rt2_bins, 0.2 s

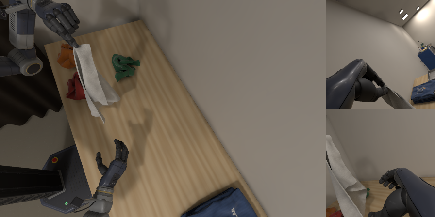R 455 -141 292, 3 92 -38, 94 10 31, 70, tips 15 4 124, 21 89 125, 4 89 125, -13 91 121, -27 92 108. L 506 128 559, 30 -72 -63, -24 58 -78, 0, tips 17 -39 126, 16 -54 126, 7 -45 63, -10 -43 56, -22 -42 51. Base. Camera 536 -308 950, 27 32 -91, 88 -46 10

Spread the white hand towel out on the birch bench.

0 130 134 129 140 144 125 68 128 128 128 128 128 128 128 128 128 128 128 128 128 128 128 129 129 125 130 129 111 255 128 128 128 128 128 128 128 128 128 128 128 128 128 128 128 128 128 128
